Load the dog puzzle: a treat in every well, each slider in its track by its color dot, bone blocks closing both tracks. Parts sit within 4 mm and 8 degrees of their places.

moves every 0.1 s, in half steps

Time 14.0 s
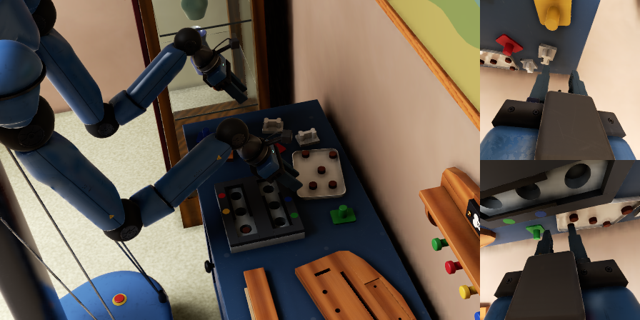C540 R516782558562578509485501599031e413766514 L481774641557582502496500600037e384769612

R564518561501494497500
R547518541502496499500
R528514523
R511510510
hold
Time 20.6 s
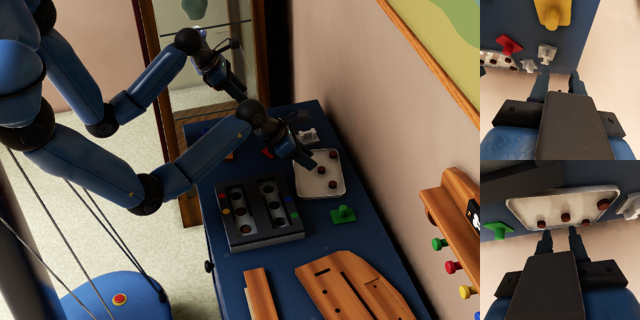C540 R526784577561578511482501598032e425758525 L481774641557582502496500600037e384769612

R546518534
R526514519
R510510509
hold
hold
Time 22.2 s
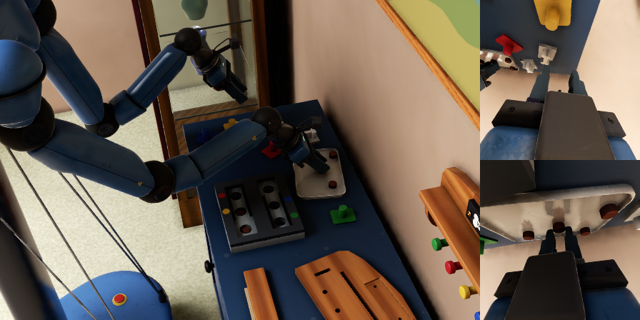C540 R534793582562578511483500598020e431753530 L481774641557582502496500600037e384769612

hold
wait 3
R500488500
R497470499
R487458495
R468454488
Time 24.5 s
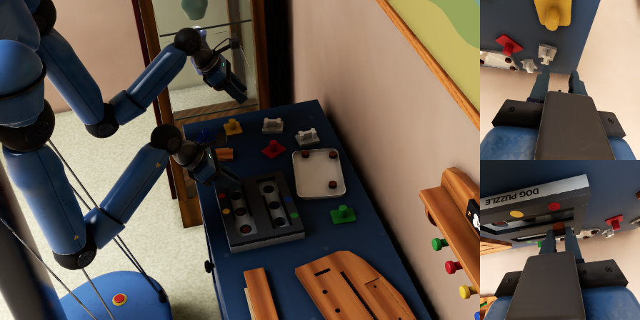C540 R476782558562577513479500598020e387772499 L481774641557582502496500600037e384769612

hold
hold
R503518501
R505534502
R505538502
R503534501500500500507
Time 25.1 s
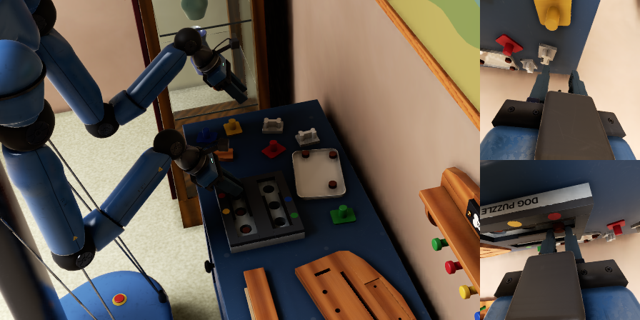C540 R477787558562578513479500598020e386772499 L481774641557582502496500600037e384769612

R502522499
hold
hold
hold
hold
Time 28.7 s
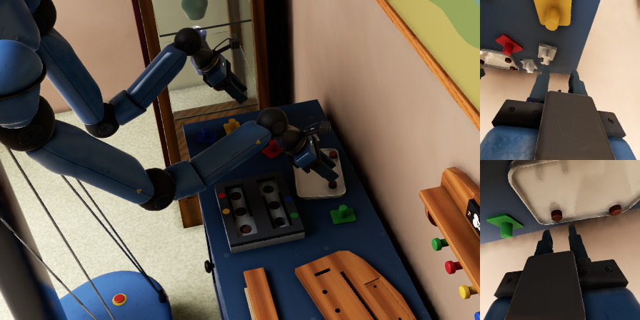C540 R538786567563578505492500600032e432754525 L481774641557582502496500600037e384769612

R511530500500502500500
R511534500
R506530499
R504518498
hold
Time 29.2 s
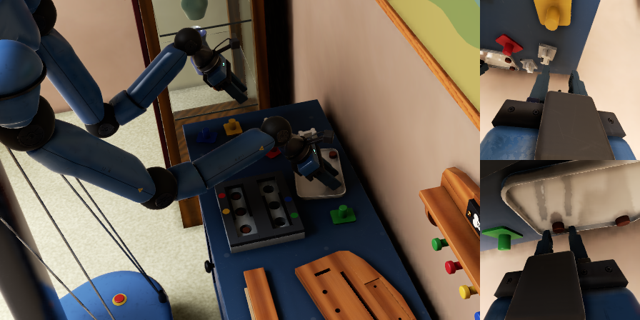C540 R540793567562578504493500600032e433753525 L481774641557582502496500600037e384769612

hold
R500502500500500500486
hold
hold
hold
hold
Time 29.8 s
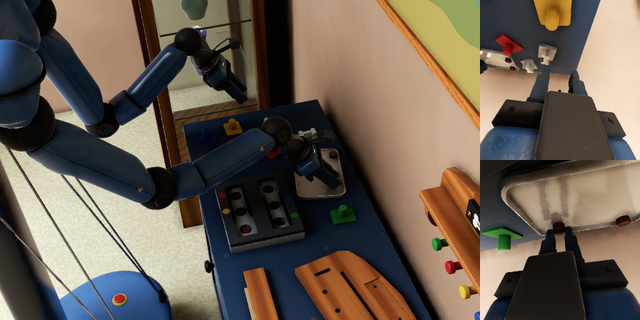C540 R540793567562578504493500600020e433753525 L481774641557582502496500600037e384769612

hold
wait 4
R500488500
R497470499
R490456491
R476452480
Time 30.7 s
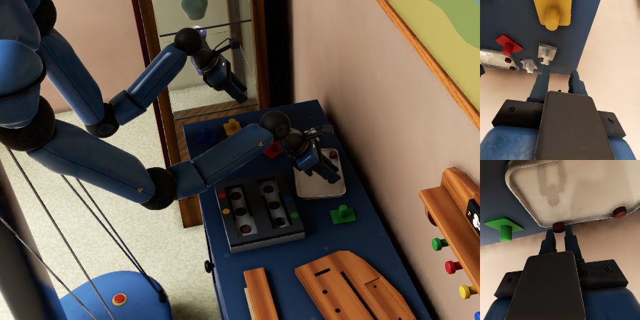C540 R539787566563578504493500600020e433754524 L481774641557582502496500600037e384769612

R455460459
R436472441
R426486432
R423496431
R423504429
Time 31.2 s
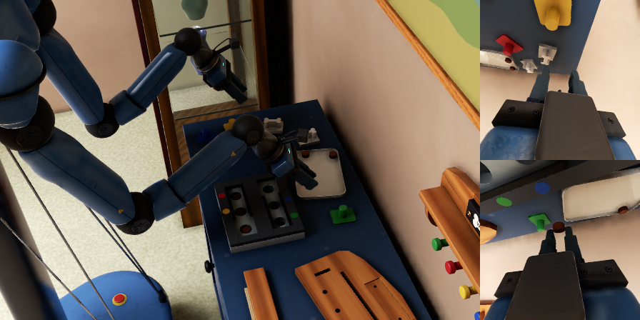C540 R522779551563578505493500600020e418764514 L481774641557582502496500600037e384769612

R425508430
R430512437
R438514444
R456514460
R474512476
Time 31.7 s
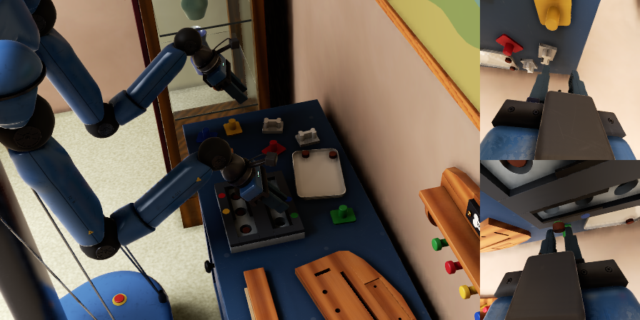C540 R504781535563578505493500600020e400770504 L481774641557582502496500600037e384769613

R489508490
hold
hold
hold
R502510499
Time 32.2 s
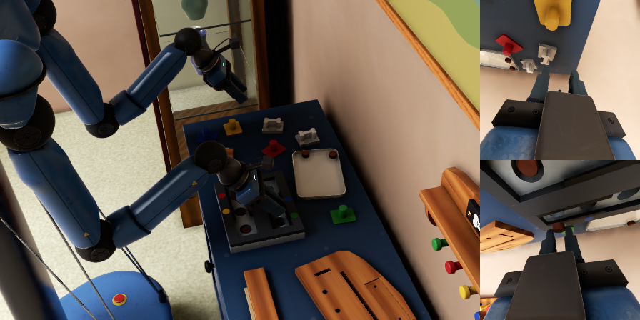C540 R503782534562578504493500600020e399771503 L481774641557582502496500600037e384769612

R504520498
R506532499
R506538499501502497500
R504530500
R502520499500500500507
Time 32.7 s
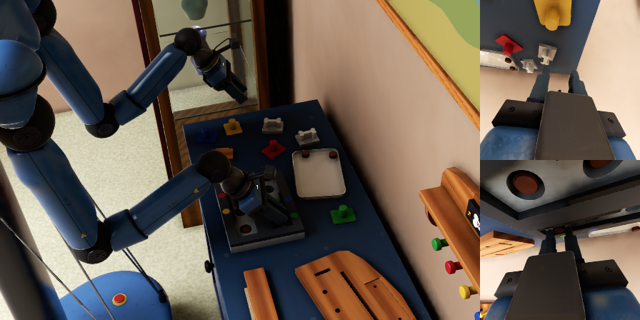C540 R504789533563577504494500600020e397771502 L481774641557582502496500600037e384769612

R500510500
R500506500
hold
hold
hold
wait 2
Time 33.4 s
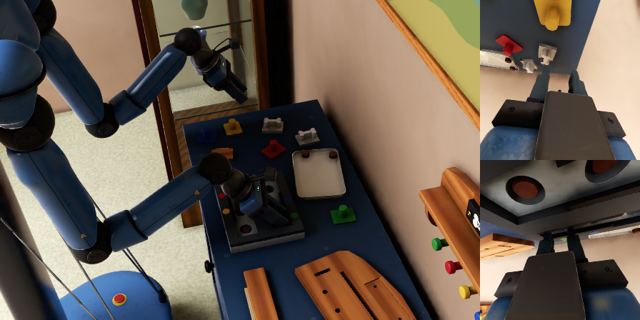C540 R505790533563578504494500600027e397771502 L481774641557582502496500600037e384769612

R500488500500500500510 L509504490503504501495
R502472495 L520506480506508499500
R510460474500504500500 L524506476513516499500
R518454448499512503500 L522506475518524501500
R526460425500520504500 L519506478522528499500
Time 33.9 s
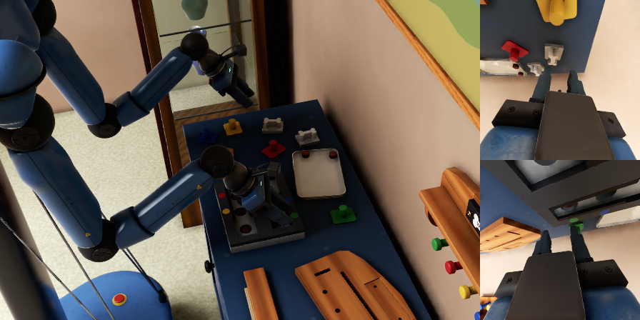C540 R507780525562578500500500600037e401770503 L486775635557582503511489599032e386768611

R534470408500528504500 L518506481522530499500
R536478399501530506500 L517506484522530501500
R536482399501530506500 L515504485522530501500
R533486407500528504500 L515506485522530499500
R529488417501524502500 L515506485522530499500
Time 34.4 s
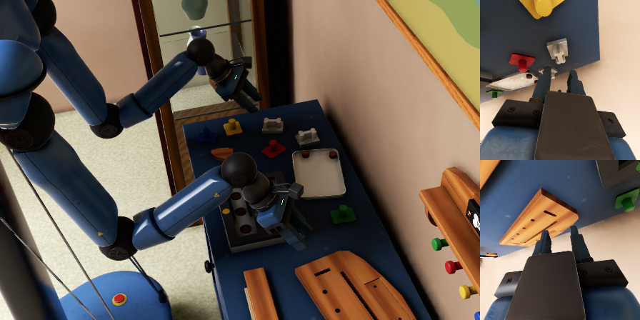C540 R517775499556581485526500596037e413767501 L491776631558581503538469587032e388768610

R520492441501514502500 L515504485522528501500
R512496464499506503500 L513504485522528501500
R506498484 L513504485522530501500
L515504485522530499500
L515504485522528499500
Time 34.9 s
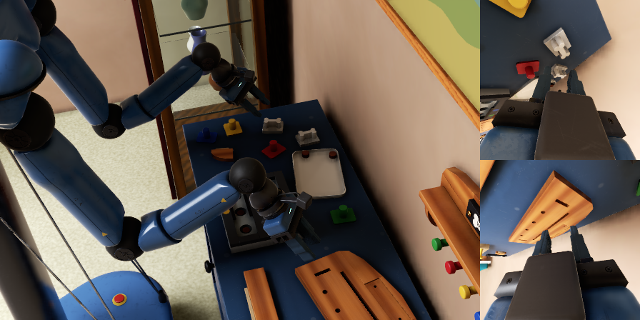C540 R519773492554582482531500595037e417766499 L495777626559581504560453564032e390767609

R500502500 L515506485522528501500
L515506485522530501500
L515506485522530501500
L515506485522528501500
L515504485522528501500
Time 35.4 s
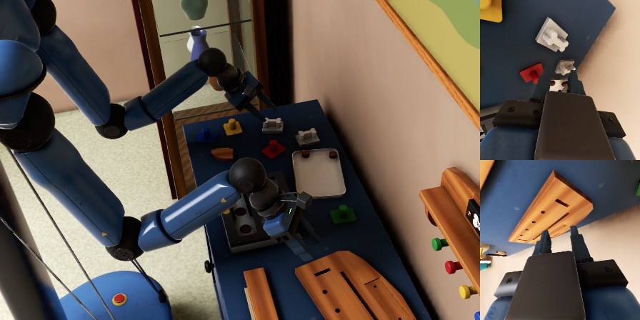C540 R519773492555582482531500595037e417766499 L499778622559580506575443534032e393767608

L515504485522530501500
L515504485522530501500
L513506485522528501500
L513506485524528500500
L515506485524528500500
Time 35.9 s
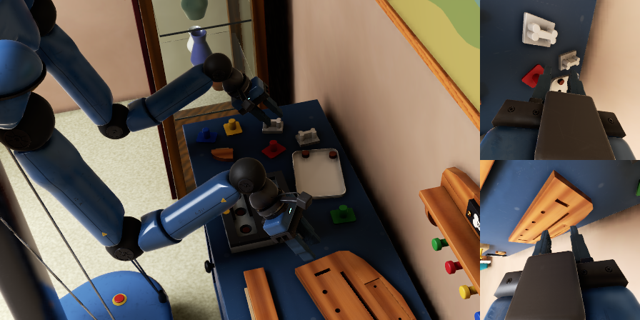C540 R519773492555582482531500595037e417766499 L503779618560580507580440498032e395766607

L515506485523528503500
L515504485523528503500
L515504485522528501500
L515506485522528501500
L515506485523530503500
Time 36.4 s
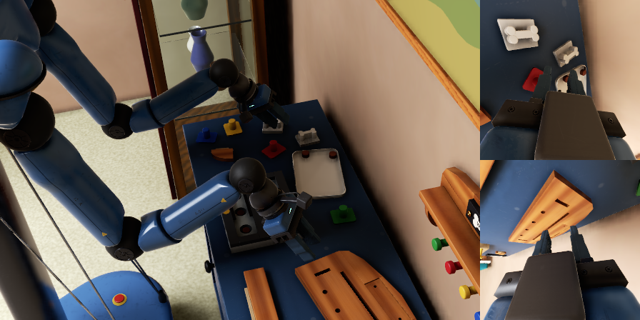C540 R519773492555582482531500595037e417766499 L508780614560579508576446464032e398765605

L515506485523530503500
L515506485522528501500
L515506485522528501500
L513506485523528503500
L513506485523528503500
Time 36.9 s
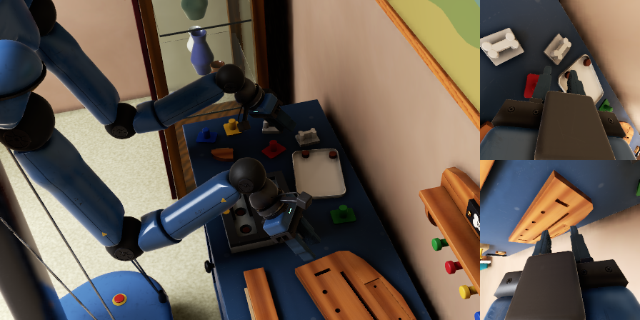C540 R519773492555582482531500595037e417766499 L512781610561579509563459433032e400764604

L515506485523528503500
L515506485523528503500
L515506485523528503500
L513506485523528503500
L513508485523528503500
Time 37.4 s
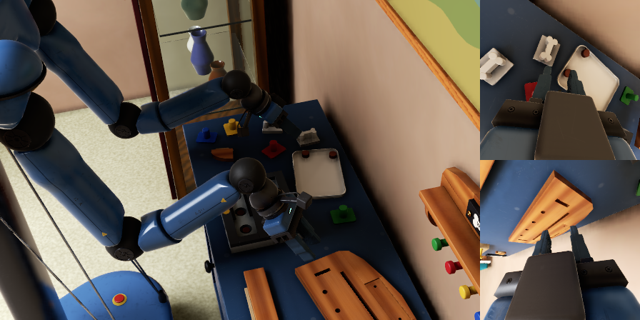C540 R519773492555582482531500595037e417766499 L516782605561579510542479412032e403762602

L517508484522528501500
L516508482523528503500
L518510481523526503500
L522512479521522502500
L519512478512516501500
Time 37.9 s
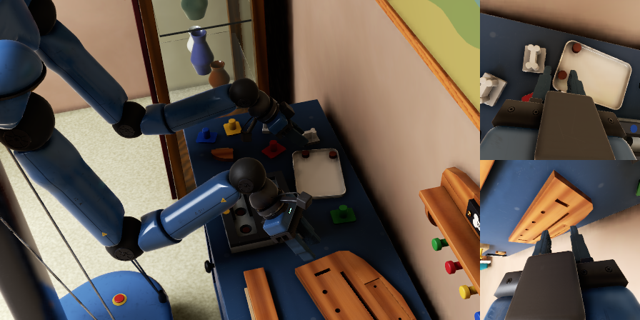C540 R519773492555582482531500595037e417766499 L521784600562578511520498402032e407760600

L516512482506508499500
hold
L503504497500500500500
hold
hold
L504516500
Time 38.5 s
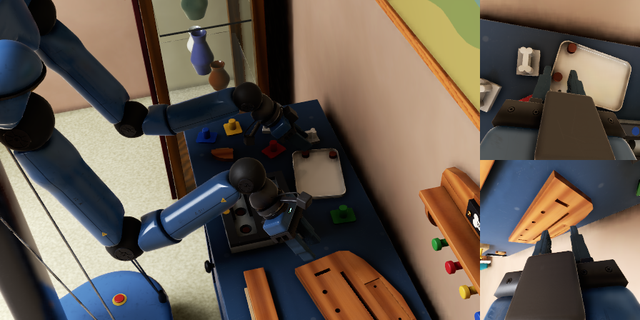C540 R519773492555582482531500595037e417766499 L523786598562578511518500402032e409759599

L507532501
L505536502
L503530503
L503518501500502500500
hold
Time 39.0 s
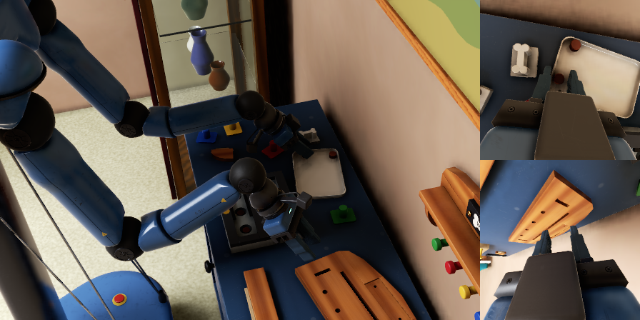C540 R519773492555582482531500595037e417766499 L524793599562578511517500402032e409759599

hold
L500502500500500500486
hold
hold
hold
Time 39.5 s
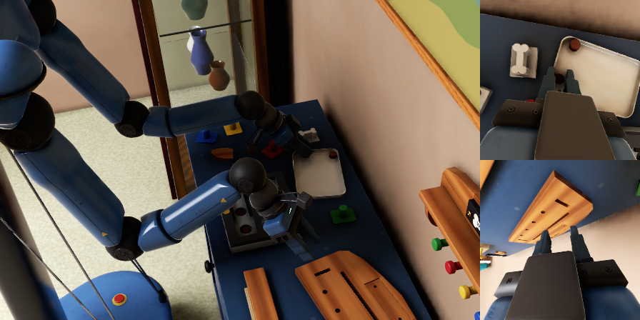C540 R519773492555582482531500595037e417766499 L524793599562578511517500401020e409759599

hold
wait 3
L500488500
L499474498
L495460489
L489454476
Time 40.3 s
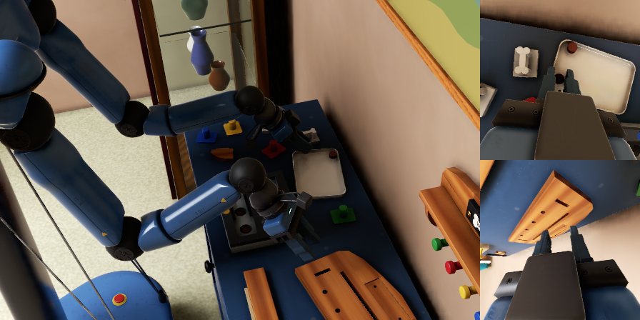C540 R519773492555582482531500595037e417766499 L524787598562578511517500401020e409759599

L477458453500498500500
L466470430
L461482417500498500500
L459492413
L458500411500498500500
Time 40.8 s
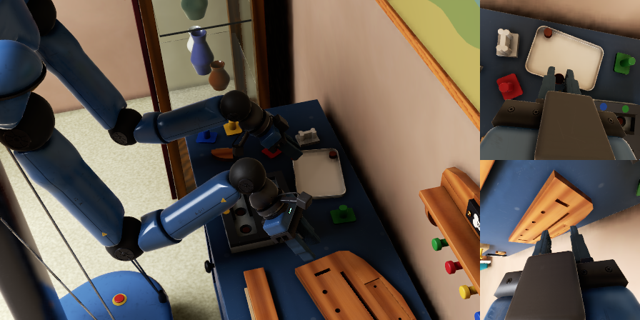C540 R519773492555582482531500595037e417766499 L515779579562578512519500402020e405761592

L458502411
L458504411500498500500
L459508413
L463512422
L468512433
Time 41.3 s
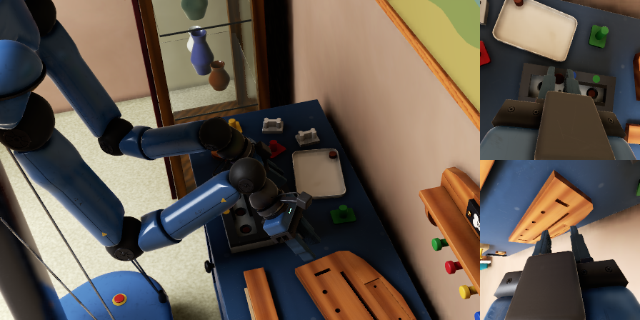C540 R519773492555582482531500595037e417766499 L504780555562577513520500402020e400761583

L477512453
L486510473
L494506487
hold
hold
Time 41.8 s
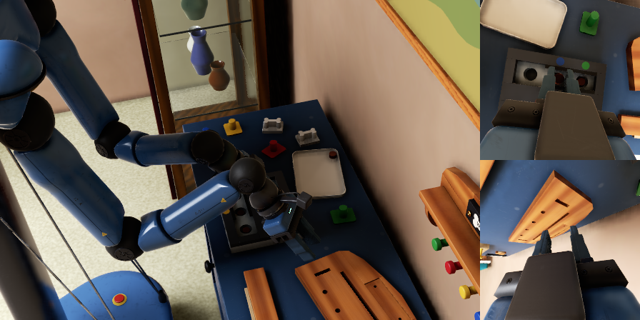C540 R519773492555582482531500595037e417766499 L500782548562578513520500402020e399761581

hold
L501510502
L503520501500498500500
L504530500
L504534500
L503532501
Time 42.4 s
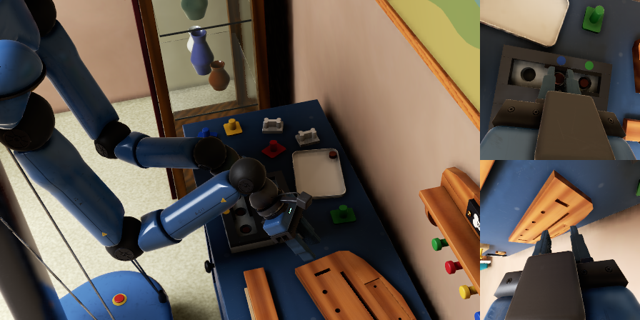C540 R519773492555582482531500595037e417766499 L501787548562578513521500402020e398762581

L502520499498500501507
L500510500
L500504500
hold
L500502500
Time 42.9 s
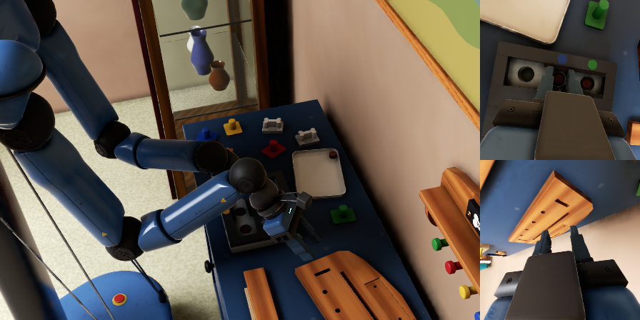C540 R519773492555582482531500595037e417766499 L501790548561578513521499402027e398762582

hold
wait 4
R506500513504502498500 L500488500500500500505
R513500525507502497500 L503474503
R519500533517502495500 L514468518
R522498539525504493500 L529468535
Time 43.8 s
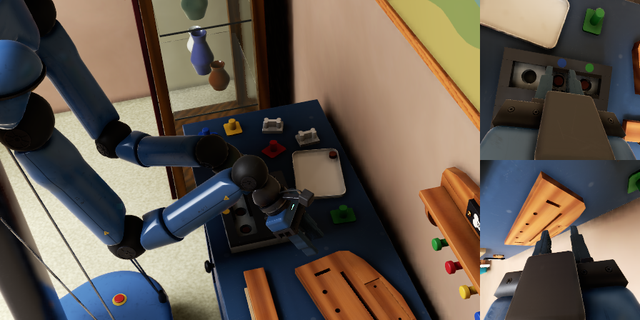C540 R522773497556582487532493594037e419765500 L502785550561578513521499402032e400761582

R520498539531506495500 L546474554
R521500541534506498500 L558486571500502500500
R521500541535506500500 L564496579
R521498541533504501500 L566500580
R518498540533504505500 L565504578502502499500
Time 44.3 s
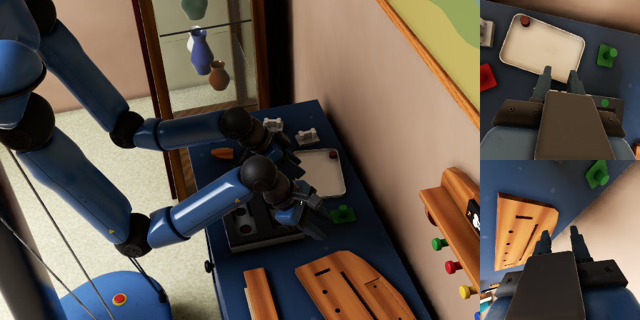C540 R527772508557581509537464586037e423764499 L518781569561578512520499402032e409758587

R518498540534506507500 L565506578
R517498538533506510500 L564510579
R517500538532504512500 L563512577
R517498538529504516500 L558514571500502500500
R515498539528504518500 L548516559
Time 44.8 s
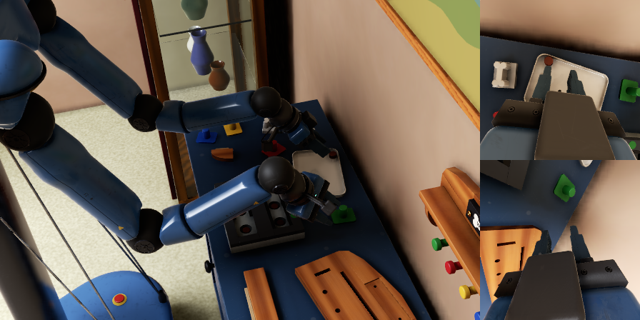C540 R532771519550581531546445569037e431760499 L535783590561578511518500402032e421750595

R514498537525504517500 L534516542
R515498535520504515500 L520512524
R513498529513504510500 L509508509
R510500522507502506500 L503502501
R506502513
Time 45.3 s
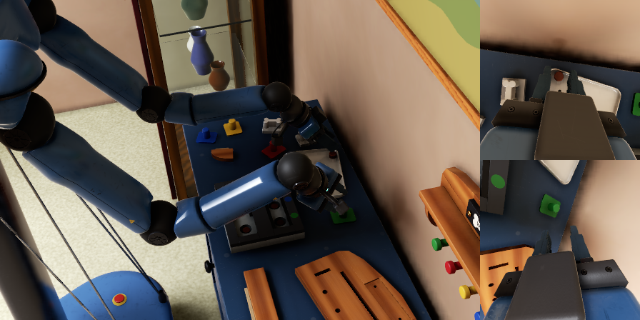C540 R536770528541581543555441559037e438755500 L541786596561578511518500402032e425747597

hold
hold
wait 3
R499500498
hold
hold
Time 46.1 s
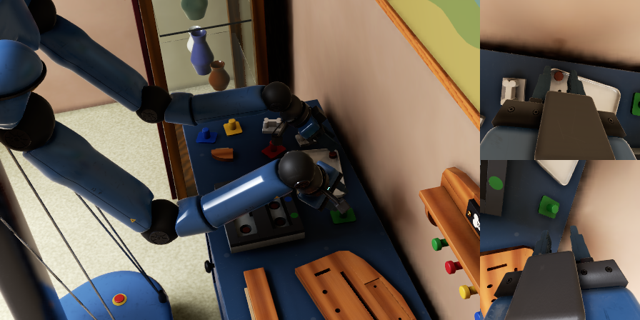C540 R536770528541581543555441558037e438755500 L541786596562578511518500402032e425747597

hold
L506518499
L511532500499500498500
L509536500
L504530500
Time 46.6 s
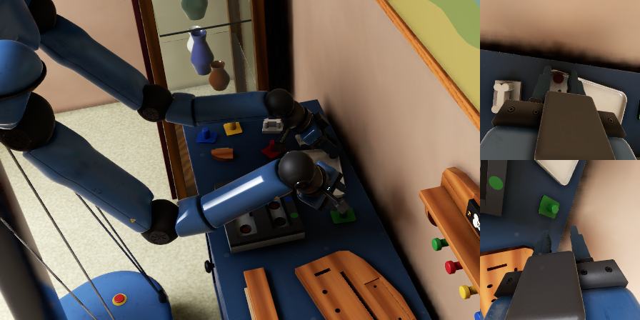C540 R536770528541581543555441559037e438755500 L542792596562578511518499402032e426746597

L502518499
hold
hold
L500502500500502500486
hold
L500504500500500500500
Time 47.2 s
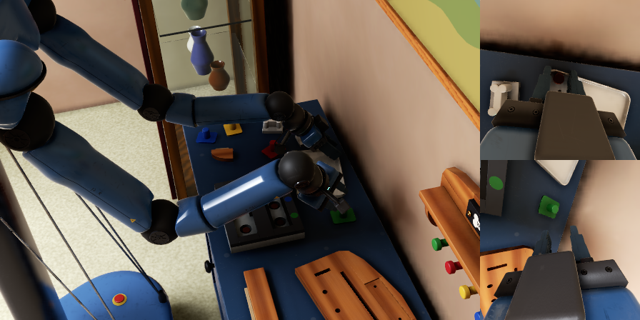C540 R536770528541581543555441559037e438755500 L542793596562578511517499402026e426746597

hold
hold
hold
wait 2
R502506504503504503500 L500490500
R503512507507508506500 L500474500
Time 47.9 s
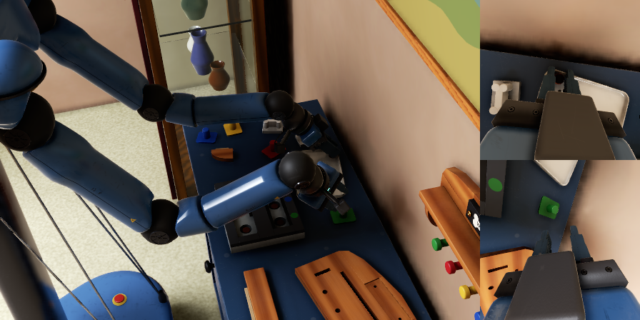C540 R537771528541580543558441556037e438755500 L542791596562578511518500402020e426746597

R505512511511514510500 L493458494
R505512511514520516500 L479454483
R504512509517522519500 L457460467500498500500
R502512510517524519500 L438468455
R501512508517524519500 L426482447
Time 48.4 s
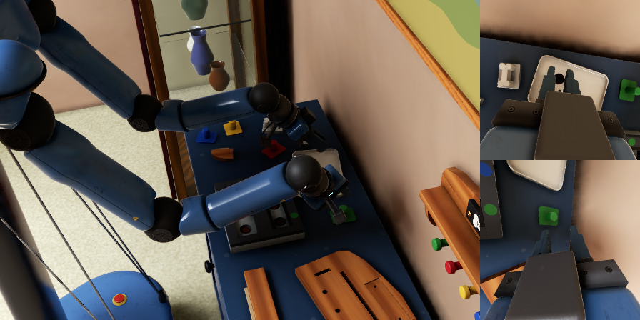C540 R538774531537580547576445535037e440754500 L531780588562577511518499402020e419752595

R502510510516524521500 L422492443500498500500
R504510509516524521500 L421500441
R505512511515524519500 L421504441500496500500
R504514509516526521500 L421508441
R502512510514524522500 L422508443
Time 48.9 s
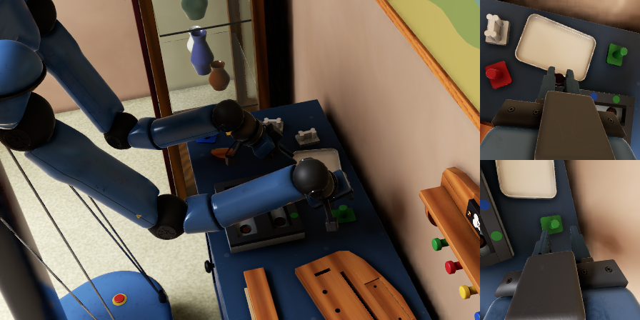C540 R539777534532580551591459507037e442752500 L509780572562577512520499402020e403761590

R504512509514524522500 L429510448
R504512509514524522500 L440512454500498500500
R502512510514524522500 L458512469
R504512509512524523500 L476510480
R505512511512524523500 L490508491
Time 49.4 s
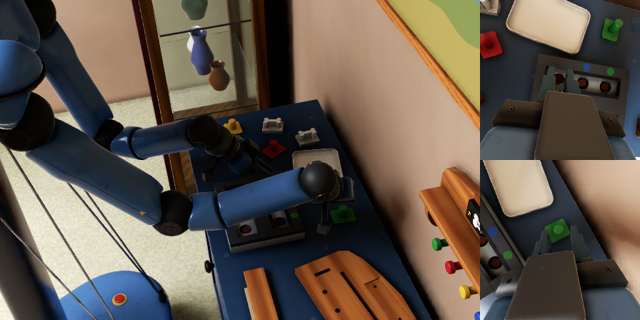C540 R540780537527579555596480481037e445749501 L497782563562577513521499402020e393765588

R505512511512524523500
R504512509510522522500 L500502500
R504512509508518518500
R504510509506512513500
R503510507503508507500
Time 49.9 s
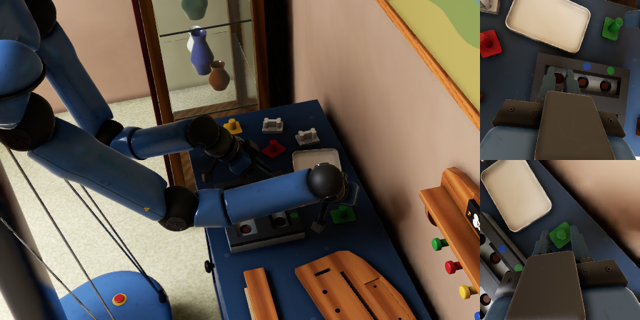C540 R541782539523579557593499464037e448747501 L497782563562577513521499402020e393765588

R502508504502504504500
hold
hold
hold
R502510504 L503520501501500502500
R504522509 L505536502
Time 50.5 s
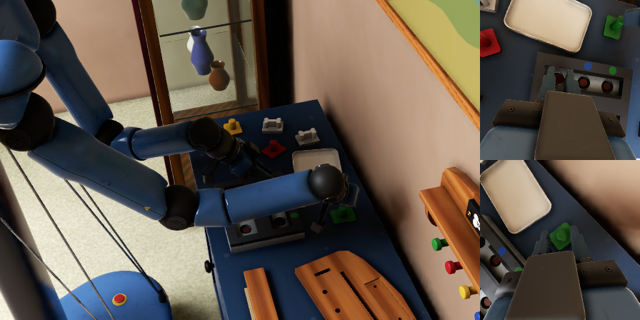C540 R541784540523579557593500463037e448746502 L497785563561578513521500402020e393765588

R505534511 L503538501
R504540509 L501532502500500500506
R502534505 L500520500
R503524501 L500508500
hold
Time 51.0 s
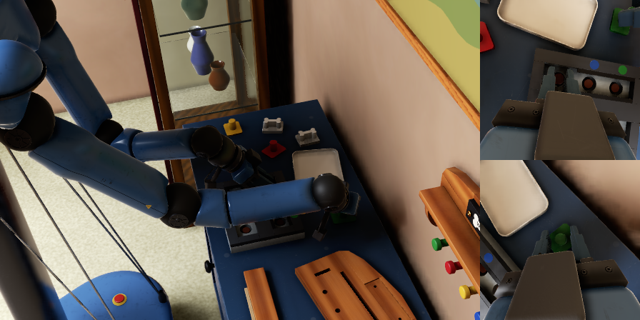C540 R542792542523579557593500463037e449746503 L498790563561578513521500402024e392766589

R500504500
hold
R500502500500500500497
R500502500
hold
R500504500
hold
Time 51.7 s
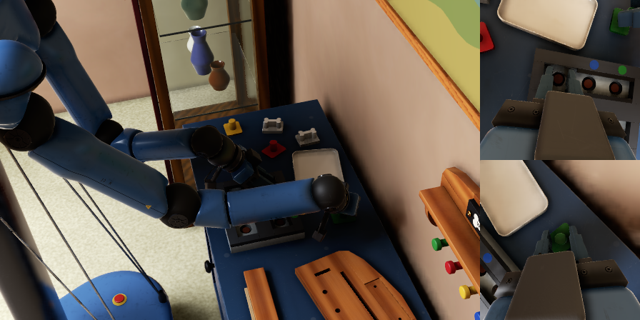C540 R542792542523579557593500463034e449746503 L498790563561578513521500402026e392766589

R500502500500500500497
hold
R500502500500500500497
hold
R500502500500500500497
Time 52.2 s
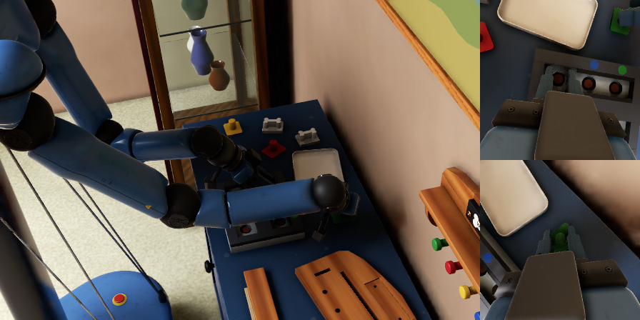C540 R542792542523579557593500463025e449746502 L498790563561578513521500402026e392766589

hold
R500502500500500500497
hold
R502502499500500500497
hold
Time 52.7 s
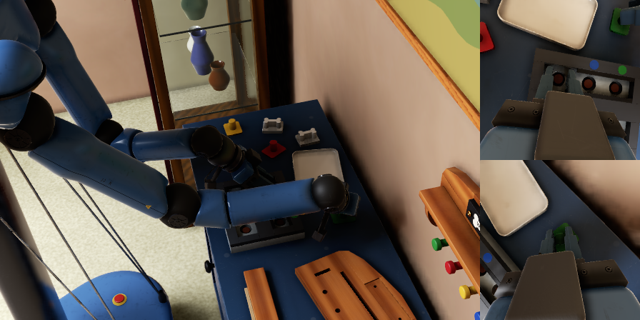C540 R542792542523579557593500463020e449746502 L498790563561578513521500402026e392766589

R500502500500500500497
hold
R501502502
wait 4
R500486500500500500490 L500488500500500500511
R498466501500502500490 L497474503
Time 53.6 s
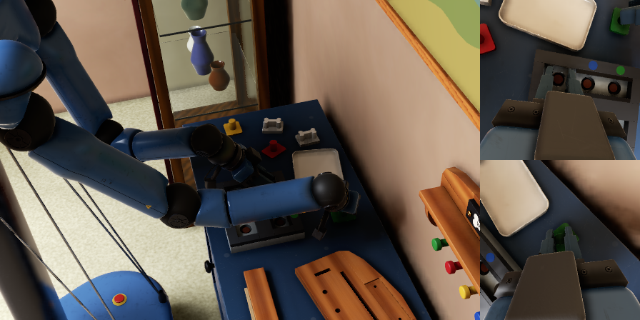C540 R542790542523579557593500463020e449746503 L498788563561578513521500402026e392766589

R491454504500504500490 L486466517
R481452511500506500500 L472466536500498500500
R472462517500518500500 L457476561499494503500
R467474519500530500500 L445488579500490504500
R464486518502536499500 L440498586500488504500
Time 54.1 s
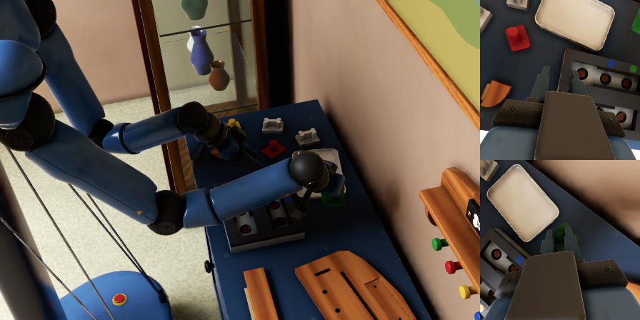C540 R535779545533579552585500447019e441753504 L487781578559579516526500404037e386768594

R467492519502538499500 L438502587498486505500
R470496516500538500500 L438506587498486505500
R470498516500538500500 L440508586500486504500
R468500516500538500500 L440508586501486506500
R468500516500538500500 L438506587501486506500
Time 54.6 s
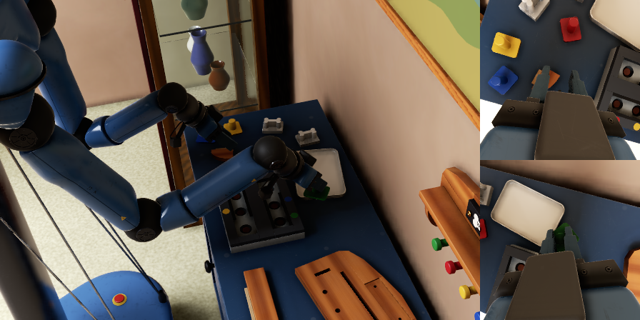C540 R526778550549579536560499420019e426761508 L470782602553582522538500408037e371771602

R467502515500536500500 L438506587498486505500
R467502515500536500500 L439508584497488503500
R465502515501538502500 L445506577500490504500
R465504515501538502500 L451506568502492504500
R467506515500538500500 L467504548501494502500
